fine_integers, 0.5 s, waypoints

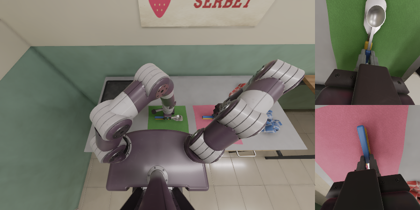R 294 -424 834, 1 0 -100, 100 -1 1, 15. L 290 -65 835, 0 0 -100, -100 0 0, 15. Base. Head 0 62. Camera 6 -3 1562, 47 0 -88, 0 -100 0
29406,-42402,83447,22293,22063,47,1480,29037,-6534,83508,22201,-22184,53,1480,0,0,0,9,10834

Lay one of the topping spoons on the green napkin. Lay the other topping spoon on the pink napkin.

29379,-42383,83040,22291,22056,47,42,29010,-6614,83137,22195,-22187,70,0,2,-4,1,12,10832
